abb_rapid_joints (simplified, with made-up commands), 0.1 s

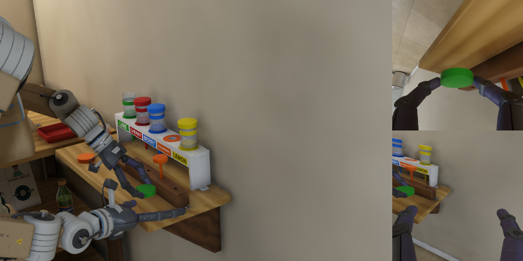R joints -37 5 -7 107 -7 8 78, 329 -197 113, 94 26 -21, 29 -94 16, 126, tips 0 -74 146, 0 74 147. L joints 33 18 -68 86 -25 -40 -39, 414 8 54, 43 -48 -76, 74 67 1, 49, tips 0 32 146, 0 -33 146. Torso joints 619. Base. Camera -221 -1208 741, 52 78 -36, 82 -57 -4
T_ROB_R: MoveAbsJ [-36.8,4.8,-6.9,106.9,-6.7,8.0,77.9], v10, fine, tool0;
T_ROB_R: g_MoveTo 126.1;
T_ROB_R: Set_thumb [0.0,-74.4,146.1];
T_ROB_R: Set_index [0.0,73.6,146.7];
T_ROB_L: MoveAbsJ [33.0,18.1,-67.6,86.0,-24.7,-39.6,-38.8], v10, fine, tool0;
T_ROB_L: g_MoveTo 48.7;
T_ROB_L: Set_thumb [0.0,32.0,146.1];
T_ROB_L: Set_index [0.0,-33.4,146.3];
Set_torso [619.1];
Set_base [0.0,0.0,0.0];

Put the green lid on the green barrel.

T_ROB_L: MoveAbsJ [34.2,25.3,-61.9,94.6,-34.6,-39.6,-32.0], v400, fine, tool0;
T_ROB_L: g_MoveTo 33.8;
T_ROB_L: Set_thumb [0.0,17.3,143.0];
T_ROB_L: Set_index [0.0,-13.5,141.6];
